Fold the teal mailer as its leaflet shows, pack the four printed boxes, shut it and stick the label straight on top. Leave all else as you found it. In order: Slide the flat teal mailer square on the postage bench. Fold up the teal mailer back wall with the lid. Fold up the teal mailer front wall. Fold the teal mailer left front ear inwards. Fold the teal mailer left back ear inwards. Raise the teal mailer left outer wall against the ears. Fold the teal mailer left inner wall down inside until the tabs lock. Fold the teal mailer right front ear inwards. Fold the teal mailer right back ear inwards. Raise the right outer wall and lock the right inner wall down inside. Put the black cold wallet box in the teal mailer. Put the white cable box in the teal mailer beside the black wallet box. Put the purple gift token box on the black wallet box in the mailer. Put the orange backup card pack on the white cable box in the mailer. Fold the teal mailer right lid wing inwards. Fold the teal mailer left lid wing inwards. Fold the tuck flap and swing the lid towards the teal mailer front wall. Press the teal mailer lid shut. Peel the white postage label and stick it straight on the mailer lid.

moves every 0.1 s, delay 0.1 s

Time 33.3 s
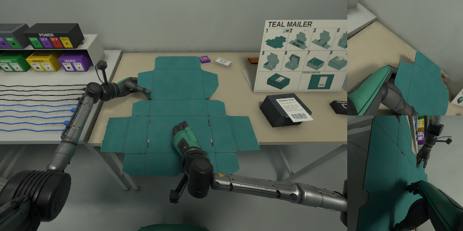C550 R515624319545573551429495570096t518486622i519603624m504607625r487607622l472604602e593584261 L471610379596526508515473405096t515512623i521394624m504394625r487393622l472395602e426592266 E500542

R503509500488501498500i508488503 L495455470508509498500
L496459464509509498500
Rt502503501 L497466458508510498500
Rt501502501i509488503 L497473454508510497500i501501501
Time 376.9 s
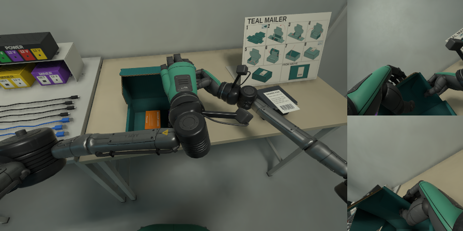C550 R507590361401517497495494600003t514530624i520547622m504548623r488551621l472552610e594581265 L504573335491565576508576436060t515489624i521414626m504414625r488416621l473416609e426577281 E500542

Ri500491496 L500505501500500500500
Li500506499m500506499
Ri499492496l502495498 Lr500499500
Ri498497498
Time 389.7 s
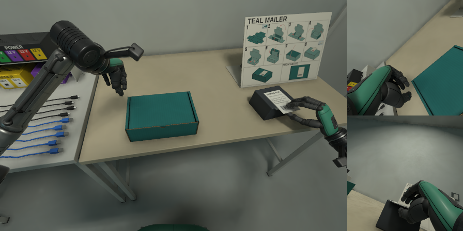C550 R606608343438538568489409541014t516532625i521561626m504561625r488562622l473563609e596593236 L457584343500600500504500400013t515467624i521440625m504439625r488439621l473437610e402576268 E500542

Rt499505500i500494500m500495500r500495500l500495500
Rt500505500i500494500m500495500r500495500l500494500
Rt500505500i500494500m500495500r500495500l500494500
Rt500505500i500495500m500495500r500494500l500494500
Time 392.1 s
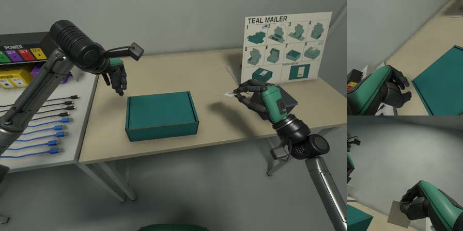C550 R544584338443538573492409542000t515541624i521552625m504554625r488552622l473551610e583600213 L457584343500600500504500400013t515467624i521440625m504439625r488439621l473437610e402576268 E500542

R452499498e491505503
R452499499500501500500e492504507
R452500499500501501500t500505499m500497499e493503510
R452500499500502500500e495503513
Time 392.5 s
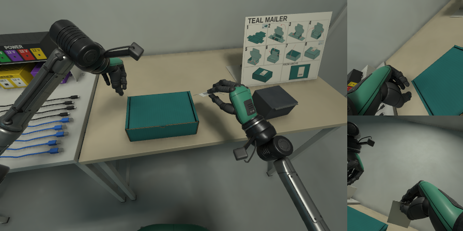C550 R524584338445538574493409542000t515541624i521552625m504554625r488552622l473551610e580602216 L457584343500600500504500400013t515467624i521440625m504439625r488439621l473437610e402576268 E500542

R452500499t500506498e497503517
R452499498500501500500t500508497i500495498m500497498r500499499e497503521
R452500498500501500500t500506497e494503523
R452501499500501500500t500507497e487504523
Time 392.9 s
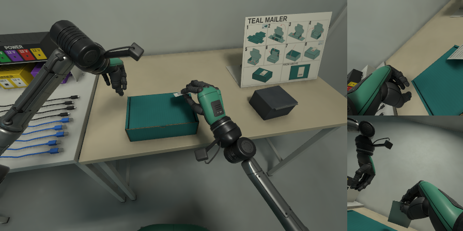C550 R503584337447538575494409542000t515541624i521552625m504553624r488551621l473551610e578604224 L457584343500600500504500400013t515467624i521440625m504439625r488439621l473437610e402576268 E500542

R462499499500501500500t500508497e485504516
R481499499r500501500e492502507
Rt500506498i499496499e499500502
Rt500504499i499497499m500498499
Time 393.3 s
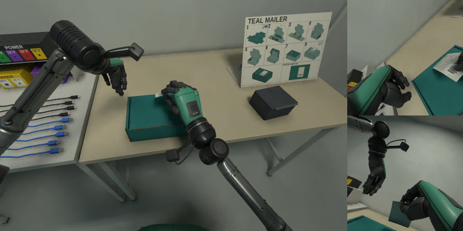C550 R493584337448538576495409542000t515540623i521552625m504553624r488552621l473551610e574605228 L457584343500600500504500400013t515467624i521440625m504439625r488439621l473437610e402576268 E500542

Rr500501501
Rt500505499
R500500500 L500500500500501500500
R499502501500501501500 L505501502499507500500
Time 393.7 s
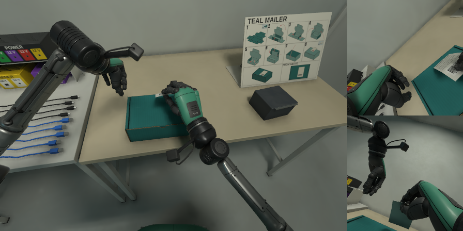C550 R493584337447538576494409542000t515540624i521552625m504553624r488553622l473551610e574605228 L457584343500600500504500400013t515467624i521440625m504439625r488439621l473437610e402576268 E500542

R498506503500502503500e474507486 L510503504499514500500
R497508503500502504500e469507484 L513505505498517500500
R497508503499502503500e477504489 L513505504498517500500
R498510502e498500501 L513504504498517499500
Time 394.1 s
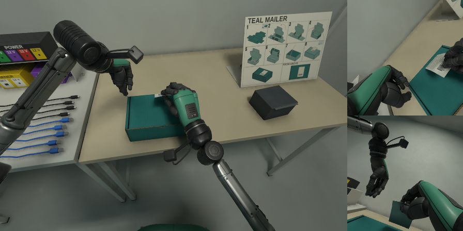C550 R492587338448537577499409542000t515540624i521552625m504553624r488553622l473551610e564607223 L462586345499600497482497402013t515467624i521440625m504439625r488439621l473437610e403575269 E500542

R500512500500500501500e519497511 L513504504498518499500
R501513498502500501500e529494516 L513505505498518500500
R501512496504500501500e530492517 L513505505498517500500
R501511494505500500500 L513504505498517500500
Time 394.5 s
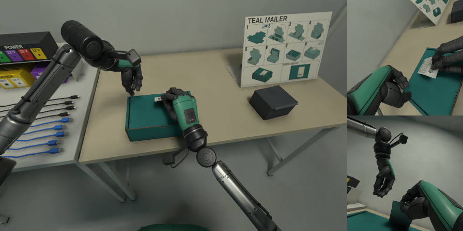C550 R492592338448534578501408540000t515540624i521552625m504553624r488553622l473551610e573605229 L467588347498600494457494410013t515467624i521440625m504439625r488439621l473437610e405575272 E500542

R501511492505500500500 L513504504499517500500
R501512493506500501500 L513505504498517499500
R501512494506500501500 L512505505498517499500
R500512495506500501500 L513505505498518500500
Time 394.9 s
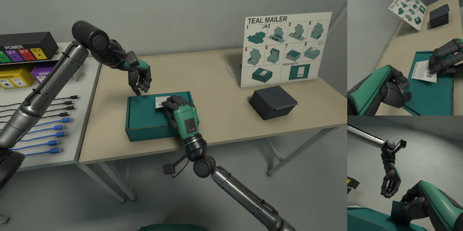C550 R492597335447526581502405532000t515540624i521552625m504553624r488553622l473551610e580602233 L473590349497600492435492424013t515467624i521440625m504439625r488439621l473437610e409574275 E500542

R500511496506500501500 L513504504498518500500
R500507497 L513504504498517500500
L512504504498517500500
L512505504498517500500
